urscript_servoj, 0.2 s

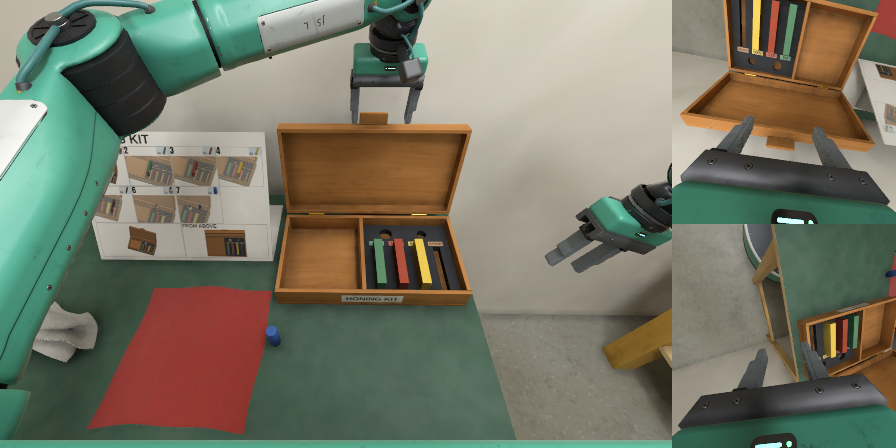R joints 90 87 -93 119 -74 77 -150, 438 -399 991, 0 35 -94, 1 94 35, 50. L joints 102 2 -88 68 -89 93 -115, 664 -88 1134, 17 0 -99, 2 100 0, 87. Torso joints 647. Base. Head 0 48. Camera 132 -5 1436, 66 0 -75, 0 -100 0
servoj([1.5780, 1.5136, -1.6293, 2.0790, -1.2923, 1.3394, -2.6093]) # right
rq_move(140) # right
servoj([1.7838, 0.0410, -1.5332, 1.1859, -1.5458, 1.6146, -2.0136]) # left
rq_move(54) # left
set_torso([0.647])
set_base([0.000, 0.000, 0.0000])
set_head([0.0002, 0.8459])

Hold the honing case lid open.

servoj([1.5781, 1.5064, -1.6293, 2.0772, -1.2931, 1.3396, -2.6040]) # right
servoj([1.7814, 0.0443, -1.5338, 1.1831, -1.5461, 1.6132, -2.0183]) # left
set_base([0.000, 0.000, -0.0002])
